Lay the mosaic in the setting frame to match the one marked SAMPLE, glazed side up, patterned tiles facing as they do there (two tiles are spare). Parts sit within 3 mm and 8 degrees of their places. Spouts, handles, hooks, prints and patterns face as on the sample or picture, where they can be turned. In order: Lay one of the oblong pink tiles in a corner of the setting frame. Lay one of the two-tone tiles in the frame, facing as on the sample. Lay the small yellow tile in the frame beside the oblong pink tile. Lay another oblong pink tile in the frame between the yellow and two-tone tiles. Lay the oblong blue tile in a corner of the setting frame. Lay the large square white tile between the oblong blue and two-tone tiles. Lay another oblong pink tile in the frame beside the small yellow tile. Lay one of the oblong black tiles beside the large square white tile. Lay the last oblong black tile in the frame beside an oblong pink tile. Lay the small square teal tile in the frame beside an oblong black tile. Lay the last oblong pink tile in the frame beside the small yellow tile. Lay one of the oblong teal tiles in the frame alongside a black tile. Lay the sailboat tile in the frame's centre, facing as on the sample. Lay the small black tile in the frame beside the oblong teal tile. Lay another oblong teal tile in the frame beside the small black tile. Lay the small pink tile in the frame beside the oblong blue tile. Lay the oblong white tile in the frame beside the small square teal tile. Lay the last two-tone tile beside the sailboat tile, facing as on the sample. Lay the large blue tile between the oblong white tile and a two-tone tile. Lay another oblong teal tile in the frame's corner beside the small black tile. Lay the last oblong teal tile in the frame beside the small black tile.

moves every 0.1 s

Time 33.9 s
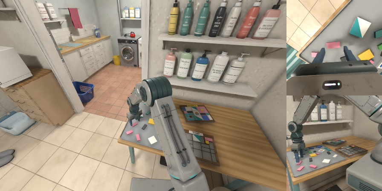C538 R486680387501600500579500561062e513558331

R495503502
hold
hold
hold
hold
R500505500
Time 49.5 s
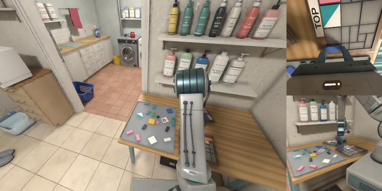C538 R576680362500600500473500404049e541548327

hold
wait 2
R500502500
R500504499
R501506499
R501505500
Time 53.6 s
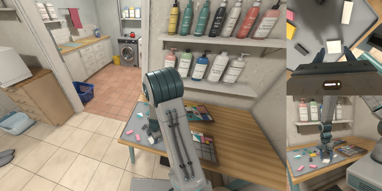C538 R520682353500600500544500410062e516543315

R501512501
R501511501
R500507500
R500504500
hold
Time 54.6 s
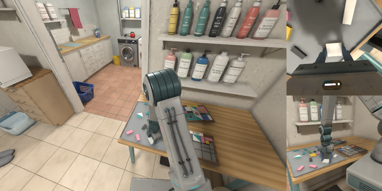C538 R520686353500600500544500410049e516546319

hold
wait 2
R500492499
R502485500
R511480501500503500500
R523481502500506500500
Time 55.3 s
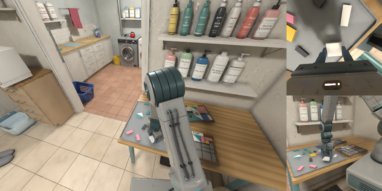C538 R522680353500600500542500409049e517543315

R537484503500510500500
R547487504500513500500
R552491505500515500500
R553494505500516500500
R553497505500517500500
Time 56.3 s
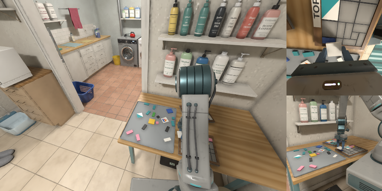C538 R573675358499600500488500401049e540543320

R541507504500514499500
R532508503500511499500
R521507502500507499500
R514507501500504500500
R507504500501502500500
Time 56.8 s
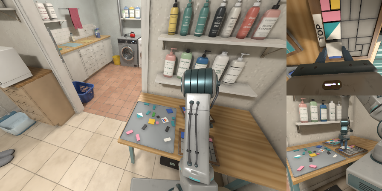C538 R586679359500600500473500404049e547548326

R502503500
hold
hold
hold
hold
hold
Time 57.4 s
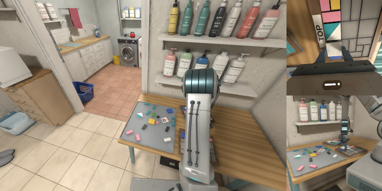C538 R586679360500600501473501404049e548548327

R501503499
R501506499
R501508500e499506507
R500507500e499506506
R499505500e500504504
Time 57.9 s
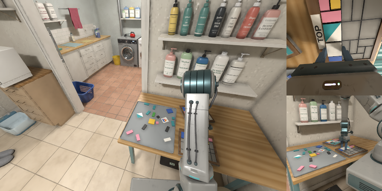C538 R586683359500600500473500404049e548550329

Re501502501
hold
R500500500
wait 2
R500500500500500500510
R500500500500500500506
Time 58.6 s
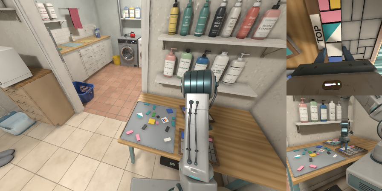C538 R586683359500600501473501404059e548550329

hold
hold
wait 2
R500493500
R498487500500499500507
R486484501500495500500
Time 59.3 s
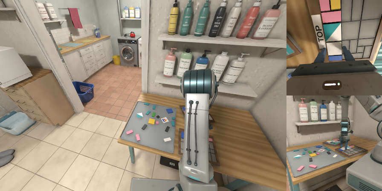C538 R586680359500600501474501404057e547549327

R470487502499488500500
R455491504499479500500
R446493505500473500500
R442495505500468500500
R441496506500465500500
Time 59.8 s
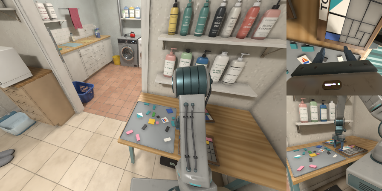C538 R564676361500600500511500401062e536543321

R440498505500464500500
R441498506500464500500
R441499505500464500500
R441500506500463500500
R441500505500463500500
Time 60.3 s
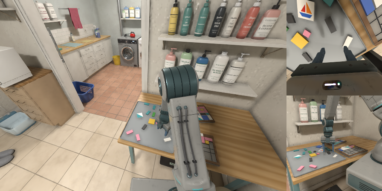C538 R534675364501600500568500427062e525542317

R441500505500464500500
R441501505500464500500
R441503505500464501500
R441503505500464501500
R443504505500464500500
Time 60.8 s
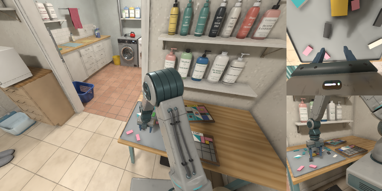C538 R504676367500600500599500483062e515545317

R445505505500464500500
R449506505500465500500
R458507504500470500500
R468507503500476500500
R480507502500485500500
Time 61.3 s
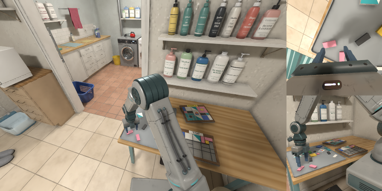C538 R480679369501600500592499538062e507551321

R488505501500491501500
R495504500
hold
hold
hold
hold
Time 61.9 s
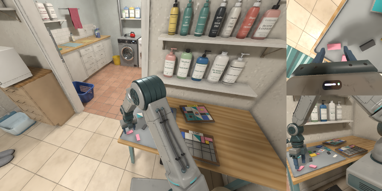C538 R477681369500600500589500545062e506553322

R499505501
R499510501
R499512501
R500511501
R500507500
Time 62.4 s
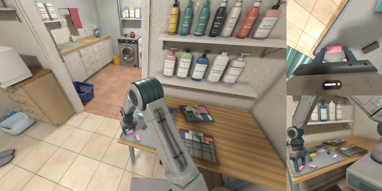C538 R477685369500600500589500545062e505556324

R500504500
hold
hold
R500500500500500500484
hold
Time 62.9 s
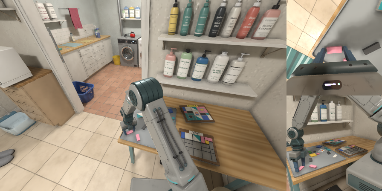C538 R477686369500600500589500545049e504556325

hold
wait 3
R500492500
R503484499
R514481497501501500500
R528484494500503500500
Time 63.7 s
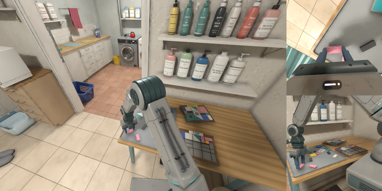C538 R479681369500600500589500545049e507553322

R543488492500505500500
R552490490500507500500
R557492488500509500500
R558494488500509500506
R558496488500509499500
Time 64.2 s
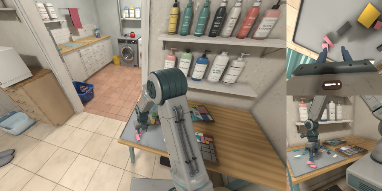C538 R504676364499600501594500533046e521544318

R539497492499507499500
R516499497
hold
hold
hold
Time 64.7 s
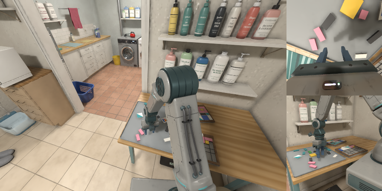C538 R514676362500600500596500527046e525542317

R500496500500500500516
R500493500
R500493500
R500495500
hold
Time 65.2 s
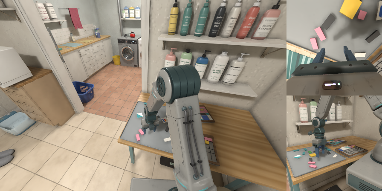C538 R514673362500600500596500527062e526541316

hold
hold
R497501501500507500500
R494501503500514500500
R489503505500524500500
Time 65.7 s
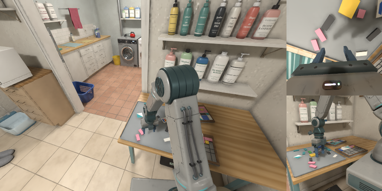C538 R513673362500600500598500519062e524541316

R486504508500531500500
R481506510500537500500
R479507510500540500500
R479508510500541500500
R482509510500541500500
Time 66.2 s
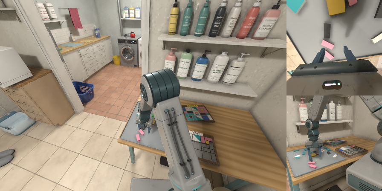C538 R504676367500600500590499456062e513546317

R486509508500535500500
R489509505500528500500
R494507503501518501500
R497505502501510501500
R500502501500504500500
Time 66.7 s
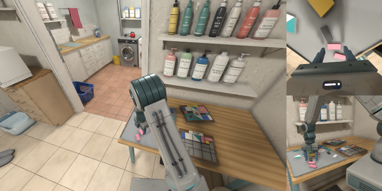C538 R499680370500600500563500422062e505550318

R500501500
R500500500500500500500
hold
hold
R500505500500503500500
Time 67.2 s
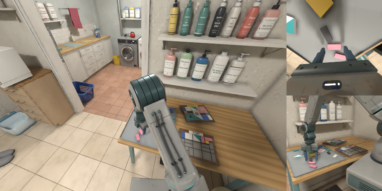C538 R499681370500600500562500422062e505550318

R501510500500506500500
R501513500500506500500
R501511500
R500507500
R500503500
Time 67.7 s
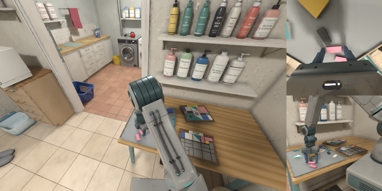C538 R499686370500600500557500418062e504553321

R500501500
hold
R500500500500500500484
hold
hold
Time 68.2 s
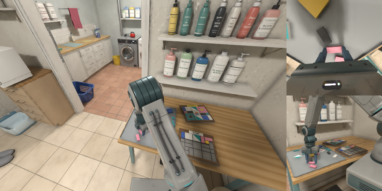C538 R499686370500600500557500418049e504554321

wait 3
R500492500
R502485500
R512481497500499500500
R525484493500497500500
R539487490500494500500
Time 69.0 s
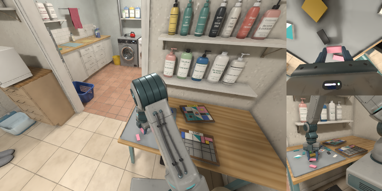C538 R504680369500600500558500419049e508549318

R548489488500493500500
R552492487500492500500
R553494487500491500500
R553496487500490499500
R553496487500490499500
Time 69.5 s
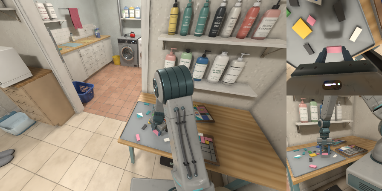C538 R529676362500600500570501428049e525542316

R554497487500490499500
R554497487500490500500
R553499487499490500500
R553499486499490500500
R553500487500490499500
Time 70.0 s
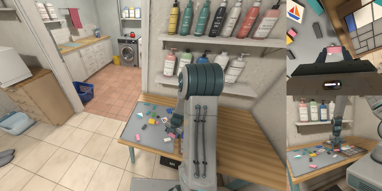C538 R556675356500600500582500442049e542539315

R553500487500491499500
R553501486500491499500
R553501486500490500500
R553502486500490500500
R553503487500490500500
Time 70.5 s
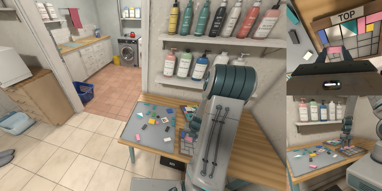C538 R583675349500600500590500457049e560539313

R551504488500491499500
R549505488500491499500
R541506490500492499500
R533506491500493500500
R522506494500496500500
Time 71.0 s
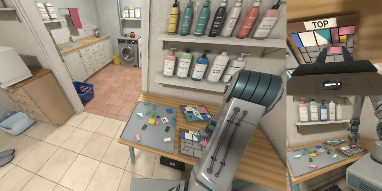C538 R605678344500600500596500471049e575543311

R514505496500498500500
R507504499
hold
R501501500
hold
hold
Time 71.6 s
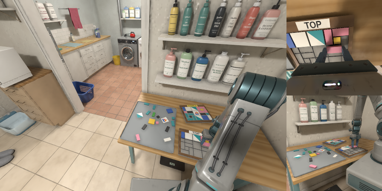C538 R609680343500600500596500473049e578545311

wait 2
R499503500
R499507499
R499509499500499500500
R499508500
R499505500
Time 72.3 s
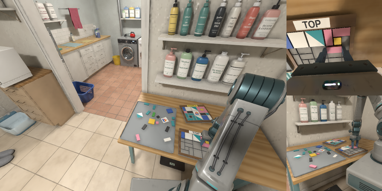C538 R609683342500600500596500473049e579546313

R500503500
hold
hold
hold
R500500500500500500510
R500500500500500500506
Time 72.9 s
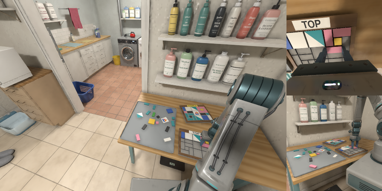C538 R609683342500600500596500474058e580547313

hold
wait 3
R500492500
R498485501500500500507
R488484504500497500500
R475488509500494500500
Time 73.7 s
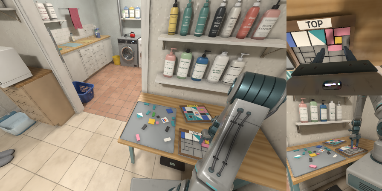C538 R607679343500600500597500475062e577544311

R461491515500490500500
R453493518500487500500
R449495519500484500500
R450496520500482500500
R450497519500482500500
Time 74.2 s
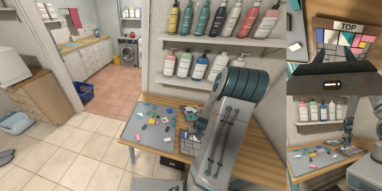C538 R584675352500600500600500498062e564540313

R449499519500482500500
R449499519500482500500
R449499519500482500500
R450499519500482500500
R449500519500482501500
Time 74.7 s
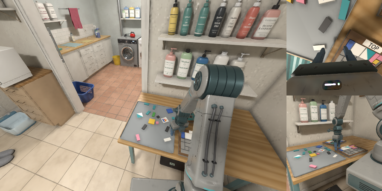C538 R559675361501600500595499530062e552540317

R450501519500482501500
R450502519500482500500
R450502520500482500500
R449502519500482500500
R450503519500482500500
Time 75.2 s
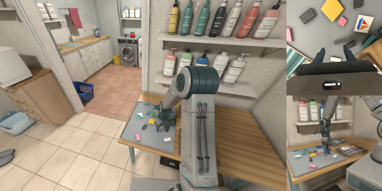C538 R533676371500600500581500558062e541544322

R450504518500482500500
R452505518500482500500
R457506516500483501500
R464507514501485501500
R472507511501488500500
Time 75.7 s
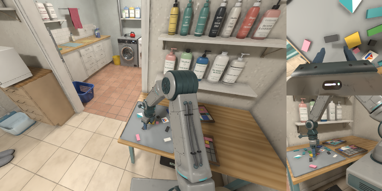C538 R511678379500600500560500580062e531551329

R482506507500492500500
R490505504500496500500
R497504501
hold
R500500500
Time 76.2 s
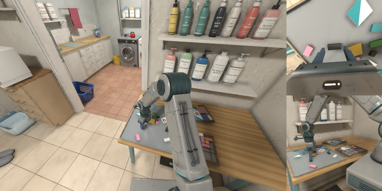C538 R505681381501600500554500584062e529553331

hold
hold
hold
R500505500500499500500
R500510501
R499512501
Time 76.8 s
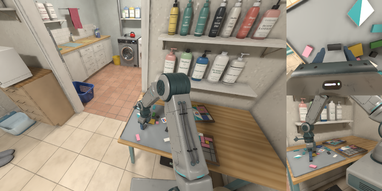C538 R505683381500600500553500585062e528555332

R500510501
R500506500
R500504500
hold
hold
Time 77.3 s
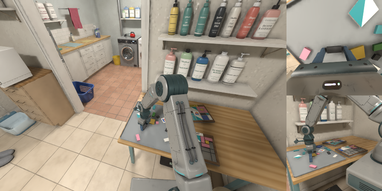C538 R505686382500600500553500585062e528557334

R500499500500500500484
hold
R500500500
hold
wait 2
R500492500
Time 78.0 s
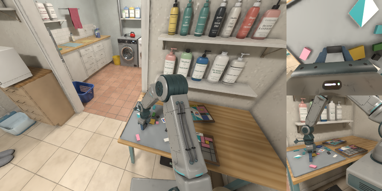C538 R505686382500600500553500585049e528557334

R502484499500501500500e501490491
R512480495500504501500e506484487
R524482490500509501500e512482485
R539485485500514500500
R548488480500519500500
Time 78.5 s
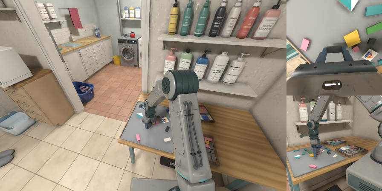C538 R516677377500600500565500576049e532549327

R552491478500523500500
R553494478499525500500
R553496478499526500500
R553498478499526500500
R553498478500526500500
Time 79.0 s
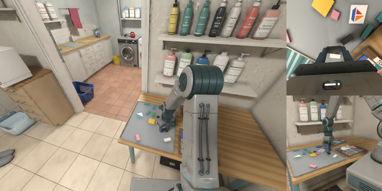C538 R543675366500600500591500541049e543542320

R554500478500526499500
R553501479500526499500
R553502478500525500500
R552503479500525500500
R549505480500525500500
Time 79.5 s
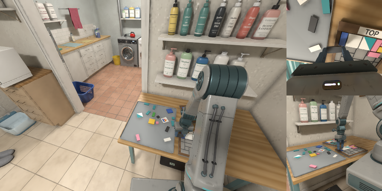C538 R570675355500600500600500496049e554540315

R541507483499522500500
R533508486500517500500
R523507491500511500500
R514507494500506500500
R507504498
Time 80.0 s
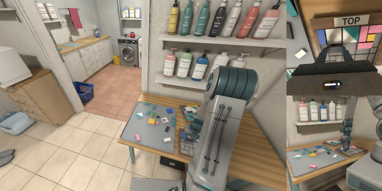C538 R583679350500600500596500474049e562542315

R503502499500501499500
R500501500
hold
hold
R501500500
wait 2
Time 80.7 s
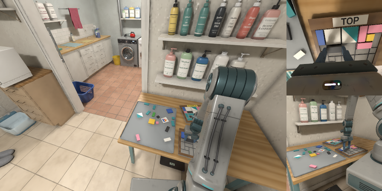C538 R583680350500600500596500473049e562542316

hold
R500503500
R499507500
R499508500
R500507500
R500505500
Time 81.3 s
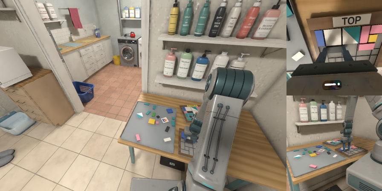C538 R583682350500600500596500473049e563544318

hold
hold
hold
hold
R500500499500500500510
R500500499500500500506
